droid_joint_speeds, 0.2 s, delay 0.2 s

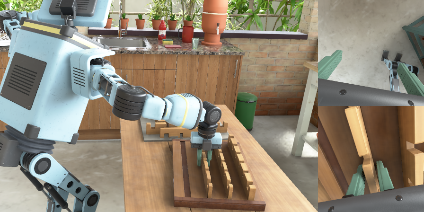R joints 117 119 -103 96 -92 76 -61, 193 -701 46, 0 0 -100, 62 -78 1, 23. L joints 9 109 26 112 109 -90 29, 409 437 241, 0 0 -100, 0 -100 0, 110. Torso joints 401. Base. Camera -777 -1239 706, 73 58 -37, 64 -77 5

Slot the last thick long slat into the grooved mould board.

[-0.03, 0.02, 0.10, 0.02, 0.02, 0.08, 0.00, 0.78, 0.00, 0.00, 0.00, 0.00, 0.00, 0.00, 0.00, 0.00, 0.000, 0.000, 0.000, 0.00]
